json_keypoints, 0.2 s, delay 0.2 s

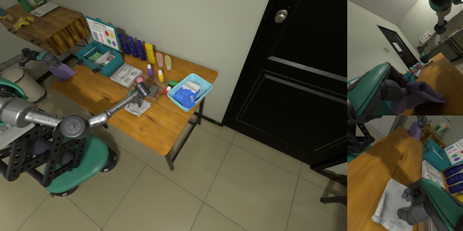R 460 -499 744, 1 0 -100, 19 98 0, 28, tips 15 26 124, 21 68 125, 4 68 126, -12 69 122, -28 70 109. L 455 180 803, 13 -74 -66, -12 65 -75, 0, tips 15 -38 126, 21 -53 126, 2 -51 126, -13 -47 122, -28 -49 110. Base. Camera 98 -1014 1528, 42 30 -86, 47 -88 -7
{"right": {"points": [458.3, -499.6, 864.5, 455.0, -522.8, 744.4, 464.1, -476.1, 744.5], "thumb": [14.9, 25.7, 124.3], "index": [20.8, 68.2, 125.1], "middle": [4.0, 68.3, 125.5], "ring": [-12.3, 68.7, 121.7], "little": [-28.0, 70.5, 109.4]}, "left": {"points": [439.1, 268.4, 881.9, 453.4, 186.2, 795.1, 455.9, 173.2, 810.1], "thumb": [14.7, -38.4, 125.9], "index": [21.3, -52.9, 126.4], "middle": [1.8, -50.8, 125.7], "ring": [-12.7, -47.1, 121.8], "little": [-27.9, -48.8, 109.6]}, "base": [0.0, 0.0, 0.000]}

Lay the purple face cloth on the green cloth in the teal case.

{"right": {"points": [458.4, -499.7, 864.5, 455.1, -522.9, 744.4, 464.2, -476.2, 744.5], "thumb": [15.1, 25.7, 124.3], "index": [20.7, 68.0, 125.4], "middle": [4.0, 68.1, 125.5], "ring": [-12.3, 68.8, 121.7], "little": [-27.9, 69.9, 109.4]}, "left": {"points": [442.8, 231.8, 936.1, 458.6, 168.4, 835.0, 462.4, 153.0, 847.2], "thumb": [20.0, -79.1, 105.1], "index": [18.7, -28.7, 115.1], "middle": [4.7, -39.8, 119.7], "little": [-27.8, -48.8, 109.6]}, "base": [0.0, 0.1, 0.000]}
